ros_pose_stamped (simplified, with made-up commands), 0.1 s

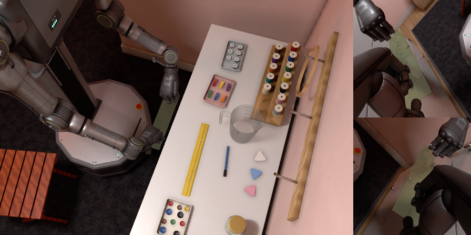R 432 -132 610, 21 0 -98, 0 100 0, 4, tips 21 24 130, 23 39 94, 7 52 89, -12 48 79, -25 46 71. L 428 120 610, 21 0 -98, 0 100 0, 4, tips 21 -24 130, 24 -39 94, 7 -52 88, -12 -48 79, -26 -46 71. Camera 793 -599 2208, -17 36 -92, 94 34 -5
right_pose: {position: {x: 0.4319, y: -0.1323, z: 0.6095}, orientation: {x: -0.002, y: 0.994, z: -0.002, w: 0.107}}
right_gripper: {position: 0.0038}
right_thumb: {thumb_x: 0.0208, thumb_y: 0.0237, thumb_z: 0.1302}
right_index: {index_x: 0.0232, index_y: 0.0386, index_z: 0.0936}
right_middle: {middle_x: 0.0072, middle_y: 0.0521, middle_z: 0.0886}
right_ring: {ring_x: -0.0118, ring_y: 0.0476, ring_z: 0.0789}
right_little: {little_x: -0.0249, little_y: 0.0463, little_z: 0.0709}
left_pose: {position: {x: 0.4277, y: 0.1195, z: 0.6098}, orientation: {x: 0.000, y: 0.994, z: 0.000, w: 0.105}}
left_gripper: {position: 0.0036}
left_thumb: {thumb_x: 0.0207, thumb_y: -0.0239, thumb_z: 0.1302}
left_index: {index_x: 0.0236, index_y: -0.0389, index_z: 0.0937}
left_middle: {middle_x: 0.0073, middle_y: -0.0518, middle_z: 0.0884}
left_ring: {ring_x: -0.0116, ring_y: -0.0477, ring_z: 0.0787}
left_little: {little_x: -0.0255, little_y: -0.0464, little_z: 0.0706}

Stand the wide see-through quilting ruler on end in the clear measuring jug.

right_pose: {position: {x: 0.4320, y: -0.1283, z: 0.6164}, orientation: {x: -0.002, y: 0.994, z: 0.000, w: 0.107}}
right_gripper: {position: 0.0003}
right_thumb: {thumb_x: 0.0203, thumb_y: 0.0276, thumb_z: 0.1280}
right_index: {index_x: 0.0232, index_y: 0.0385, index_z: 0.0936}
right_middle: {middle_x: 0.0072, middle_y: 0.0521, middle_z: 0.0887}
right_ring: {ring_x: -0.0119, ring_y: 0.0484, ring_z: 0.0789}
right_little: {little_x: -0.0246, little_y: 0.0462, little_z: 0.0709}
left_pose: {position: {x: 0.4272, y: 0.1155, z: 0.6167}, orientation: {x: 0.000, y: 0.994, z: -0.002, w: 0.105}}
left_gripper: {position: 0.0004}
left_thumb: {thumb_x: 0.0197, thumb_y: -0.0286, thumb_z: 0.1280}
left_index: {index_x: 0.0240, index_y: -0.0393, index_z: 0.0943}
left_middle: {middle_x: 0.0072, middle_y: -0.0518, middle_z: 0.0891}
left_ring: {ring_x: -0.0117, ring_y: -0.0477, ring_z: 0.0793}
left_little: {little_x: -0.0251, little_y: -0.0463, little_z: 0.0700}
